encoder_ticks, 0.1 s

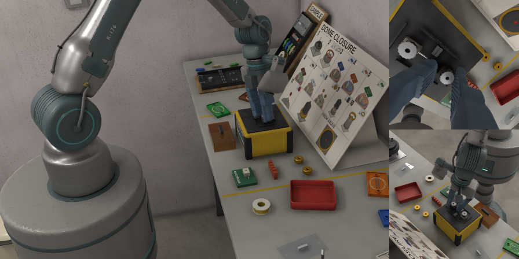R joints -13 35 106 -19 41 -165, 562 70 117, 4 -21 -98, 21 -95 21, 27. Torso joints 252. Camera 40 -938 806, 24 81 -53, 93 -35 -10
1899,2447,3251,1837,2515,167,27,252

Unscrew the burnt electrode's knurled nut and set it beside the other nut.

1906,2463,3218,1873,2577,364,27,252
